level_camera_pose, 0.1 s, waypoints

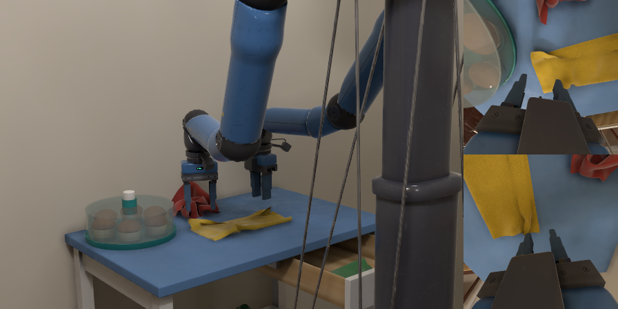R 74 522 1952, 1 100 0, -60 1 80, 36. L -98 503 1779, 0 100 0, 99 0 15, 56. Base. Camera 1401, -1 20 98, 100 3 0
R518631738501600500440501580036 L476626695500600500599500515056 B500500500

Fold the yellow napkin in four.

R519631737501600500439501580036 L475626695500600500600500507056
